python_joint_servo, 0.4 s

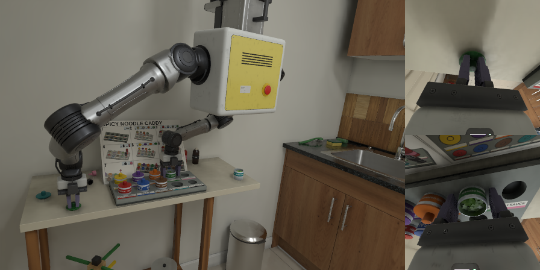R joints 49 5 -103 92 47 -79 107, 302 81 44, 0 0 -100, -17 -99 0, 62. L joints -22 61 -13 97 55 -60 4, 271 519 22, 0 0 -100, -17 -99 0, 14. Torso joints 546. Base. Camera -695 699 537, 76 -61 -24, -61 -79 8
right.servo_j([0.849, 0.081, -1.794, 1.610, 0.827, -1.380, 1.862])
right.gripper.move(0.062)
left.servo_j([-0.389, 1.072, -0.219, 1.689, 0.957, -1.056, 0.066])
left.gripper.move(0.014)
torso.move(0.546)
base.move(0.000, 0.000, 0.000)

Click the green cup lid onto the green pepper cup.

right.servo_j([0.887, 0.100, -1.781, 1.695, 0.855, -1.429, 1.897])
right.gripper.move(0.068)
left.servo_j([-0.444, 1.133, -0.170, 1.775, 0.985, -1.076, 0.119])
left.gripper.move(0.008)
torso.move(0.548)
